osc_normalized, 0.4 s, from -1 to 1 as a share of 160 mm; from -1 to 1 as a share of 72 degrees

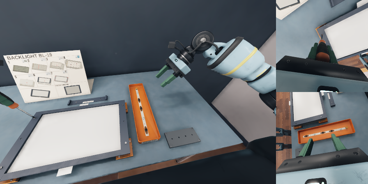R 521 -190 217, 1 65 -76, 100 0 1, 62. L 522 486 197, 1 -1 -100, -62 -78 1, 29. Base. Head -10 45. Camera 181 -15 493, 70 -13 -70, -18 -98 0

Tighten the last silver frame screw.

[0.000, 0.000, 0.000, 0.000, 0.000, 0.000, -0.12, 0.023, 0.002, -0.001, 0.003, -0.010, -0.682, 0.99, 0.000, 0.000, 0.000, 0.000, 0.000]
